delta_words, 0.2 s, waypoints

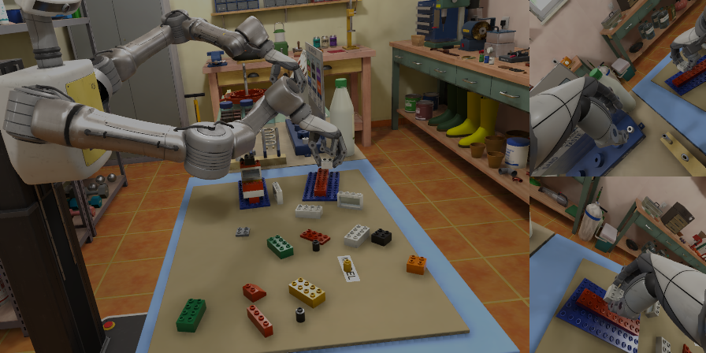R 138 442 1171, 0 100 0, 98 0 -19, 25, tips 15 31 134, 25 72 135, 7 72 136, -11 47 60. L 50 292 1446, 0 100 0, -99 0 17, 44, tips 14 -21 134, 26 -81 135, 7 -81 135, -11 -44 71. Base. Camera 520, -4 37 93, 100 9 0

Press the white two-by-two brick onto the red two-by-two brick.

R left 6 down 6 away 35 tipaway 0 close 15t503538484i498479493m499480491r500500500 L right 0 close 1t500501500i500499500r500500499 B500500500
